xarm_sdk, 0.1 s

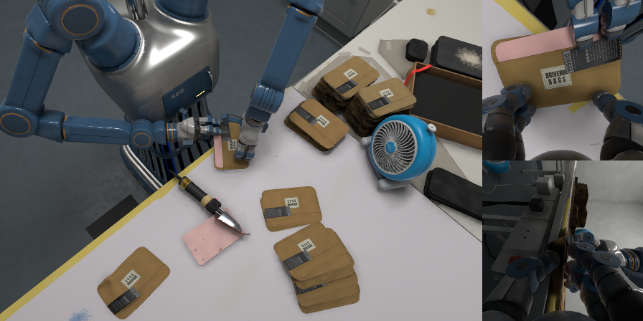R 312 -14 766, 57 81 -12, 7 10 99, 7, tips 0 -16 116, 15 15 118, -15 14 120. L 406 23 785, -12 -17 -98, -69 72 -4, 76, tips 0 50 116, 15 -49 117, -15 -49 118. Camera 705 -346 1626, -27 34 -90, 69 72 6
right.set_servo_cartesian([312.0, -14.4, 766.3, 97.0, 0.1, 145.2])
right.set_gripper_position(55)
right.move_thumb(0.0, -15.5, 116.2)
right.move_index(15.3, 15.2, 118.2)
right.move_middle(-15.3, 13.8, 120.2)
left.set_servo_cartesian([405.7, 22.8, 785.4, -177.5, -11.8, -136.7])
left.set_gripper_position(564)
left.move_thumb(0.0, 50.2, 115.7)
left.move_index(15.0, -48.5, 117.5)
left.move_middle(-15.1, -48.5, 117.5)

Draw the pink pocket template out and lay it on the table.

right.set_servo_cartesian([312.7, -15.7, 763.0, 97.0, 0.1, 145.2])
right.set_gripper_position(0)
right.move_thumb(0.0, -9.5, 116.2)
right.move_index(15.3, 7.2, 120.2)
right.move_middle(-15.3, 5.8, 119.2)
left.set_servo_cartesian([405.8, 22.9, 781.1, -176.8, -11.8, -136.9])
left.set_gripper_position(553)
left.move_thumb(0.0, 48.1, 116.4)
left.move_index(14.9, -48.8, 117.4)
left.move_middle(-15.2, -48.7, 117.8)
